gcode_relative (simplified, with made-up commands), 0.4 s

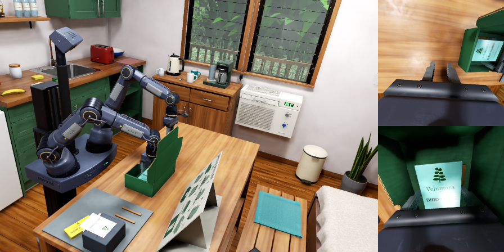R 523 11 32, 0 0 -100, 100 0 0, 99. L 496 253 143, 7 -17 -98, 0 -98 17, 30. Base. Camera 1081 -999 899, -32 84 -44, 91 39 10

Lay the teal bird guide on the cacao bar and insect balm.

T1 G91 G1 X0.1 Y0.0 Z-4.2 A0.0 B0.0 C0.0 S109.1
